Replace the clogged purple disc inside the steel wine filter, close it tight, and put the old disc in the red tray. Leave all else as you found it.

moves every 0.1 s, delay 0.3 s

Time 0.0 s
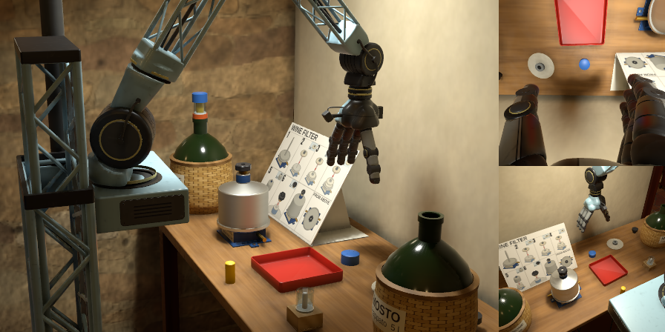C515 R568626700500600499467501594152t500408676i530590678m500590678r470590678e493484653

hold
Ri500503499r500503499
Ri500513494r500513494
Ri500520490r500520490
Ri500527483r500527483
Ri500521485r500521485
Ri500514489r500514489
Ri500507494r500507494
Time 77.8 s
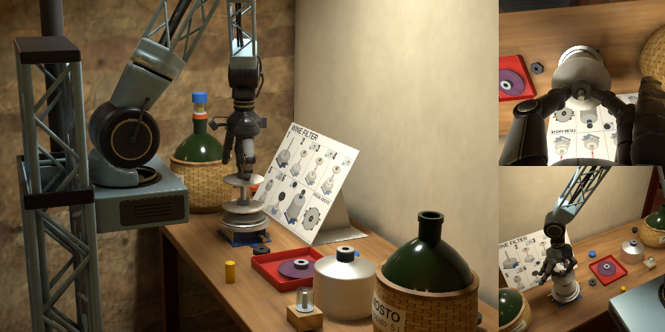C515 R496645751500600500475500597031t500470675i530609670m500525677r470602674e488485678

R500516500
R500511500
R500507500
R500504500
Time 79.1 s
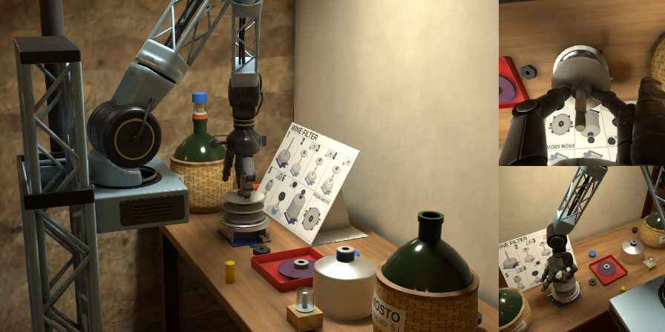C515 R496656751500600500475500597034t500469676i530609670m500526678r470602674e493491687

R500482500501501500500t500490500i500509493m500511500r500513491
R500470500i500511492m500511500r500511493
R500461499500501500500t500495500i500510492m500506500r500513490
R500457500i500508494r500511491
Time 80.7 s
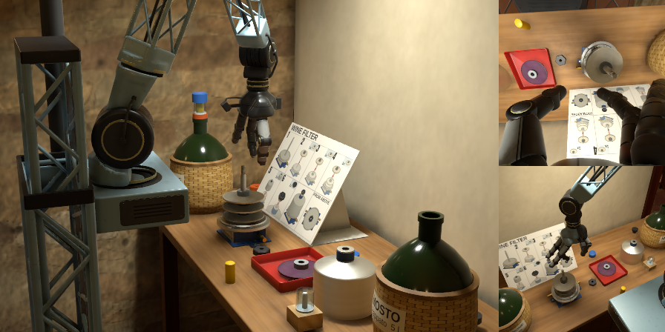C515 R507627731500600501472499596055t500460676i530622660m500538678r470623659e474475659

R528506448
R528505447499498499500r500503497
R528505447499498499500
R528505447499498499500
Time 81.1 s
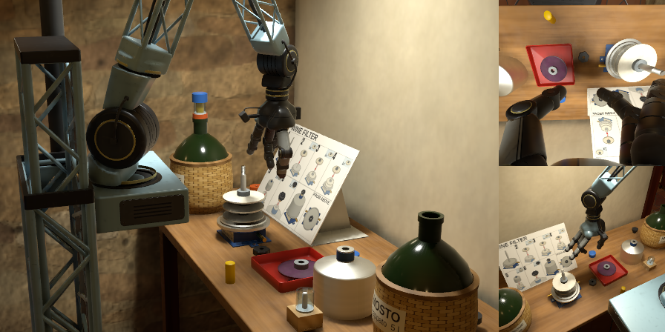C515 R518629709499600501469499595055t500460676i530622660m500538678r470623659e472474648

R529505447499498499500
R528505447499498499500
R528506448499498500500
R529506448499498500500
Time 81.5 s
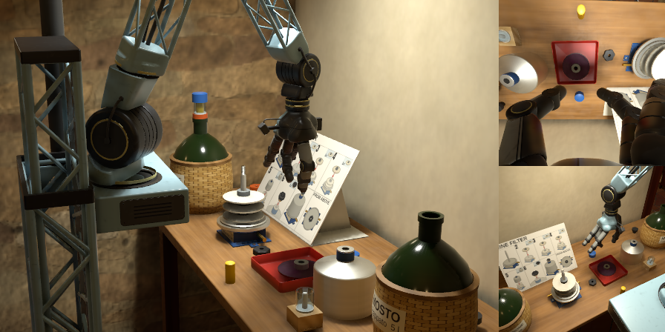C515 R530631686500600501466499594055t500460676i530622660m500538678r470622659e472474639

R529505448499498499500
R526505450499498499500e508508473
R524505453499498499500e509509474
R521506460
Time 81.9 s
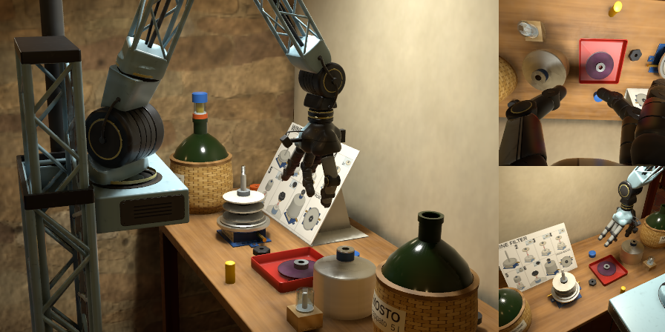C515 R542634664499600501463499593055t500460676i530622660m500538678r470622659e476476629

R517507469499498499500
R512512479
R508518486
R504519493500500500500
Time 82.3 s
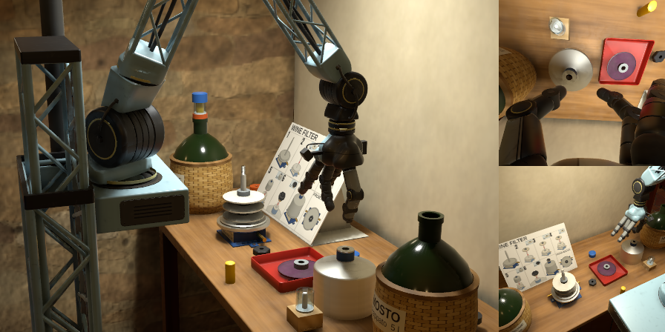C515 R551636645500600500460499592055t500460676i530622659m500538678r470622659e480480618

R501514498
R500508499
R500505500
hold
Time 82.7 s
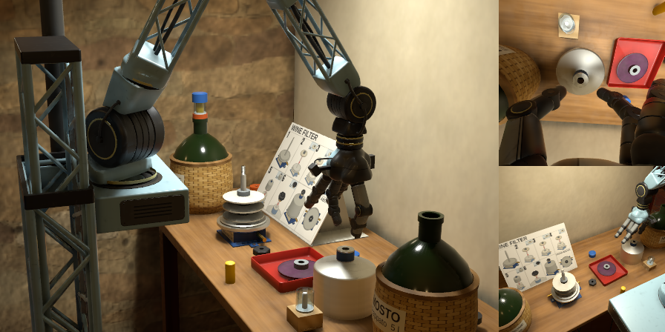C515 R554643640499600501459499591055t500460676i530622659m500538678r470622659e485484613

hold
hold
hold
hold
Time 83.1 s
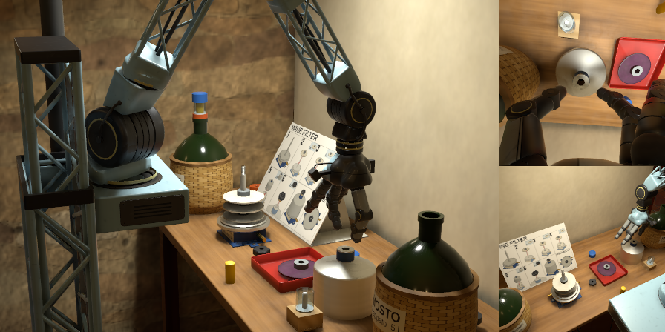C515 R554645640500600500459500591055t500460676i530622659m500538678r470622659e487485613

R500509499
R500519499
R500526499
R499526499
R499522500
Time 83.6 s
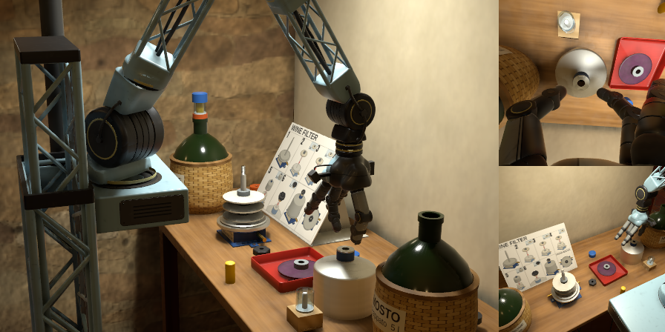C515 R554647639500600500459500591055t500460676i530622659m500538678r470622659e488486613

R500516500t500501500i500503497m500499500r500502498
R500509500t500505500m500495500
R500505499
R500502500t500505500m500495500r500503497
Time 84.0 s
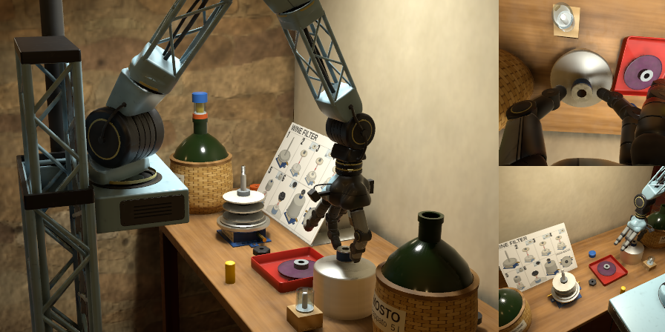C515 R554658639500600501459499591055t500460676i530622659m500538678r470622659e497491612

Rt500505500m500495500
Rt500505500m500496500
Rt500505500m500496500
Rt500505500m500496500
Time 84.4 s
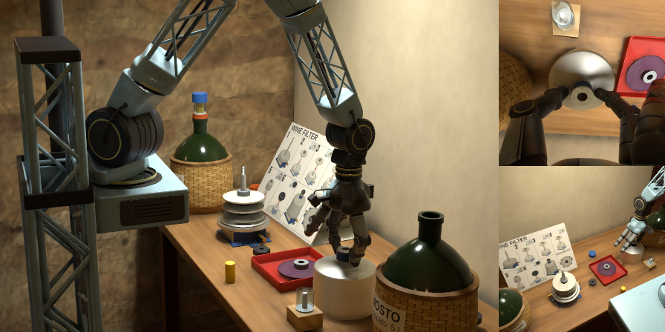C515 R554660639500600500459500591045t500464676i530621660m500533678r470621660e499492613

Rt500501500m500499500
Rt500507498i500502498m500489497r500502498
Rt500514495i500498501m500477492r500499501
Rt500521493i500495504m500468488r500495504
Rt500520493i500493505m500470488r500493505
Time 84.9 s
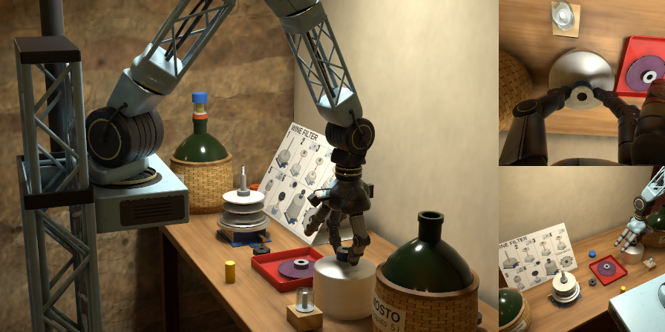C515 R554660639500600500459500591037t500469676i530621660m500529678r470621660e499492613

R500498500t500521493i500495504m500469488r500492506
R500490500i500497502r500492505
R499481501r500492505
R497470505i500499500r500493504
